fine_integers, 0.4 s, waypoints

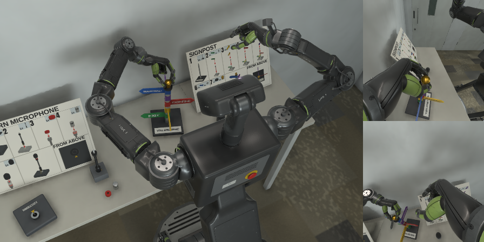R 382 -222 498, 33 70 -64, 90 -43 0, 26, tips 15 18 124, 15 76 126, 6 43 74, -10 40 66, -21 39 60. L 452 10 294, -66 -11 -75, -16 99 0, 19, tips 20 -29 124, 24 -65 126, 5 -62 124, -10 -43 56, -22 -42 51. Base. Camera -491 480 1590, 48 -28 -83, -44 -90 5
38159,-22222,49832,-21038,-13338,-9892,2624,1511,1805,12428,1502,7551,12571,593,4307,7409,-967,4002,6577,-2142,3934,5961,45230,1017,29394,2015,-24044,711,1921,2014,-2941,12408,2431,-6502,12559,497,-6223,12368,-992,-4333,5564,-2170,-4169,5104,0,0,0

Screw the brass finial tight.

38168,-22252,49825,-21053,-13348,-9885,2613,1520,1766,12431,1490,7589,12567,585,4327,7405,-971,3994,6576,-2124,3936,5966,45249,959,29469,3516,-23940,1337,3776,1676,-1980,12407,2338,-7370,12556,548,-7241,12472,-992,-4134,5964,-2070,-3969,5453,3,8,1
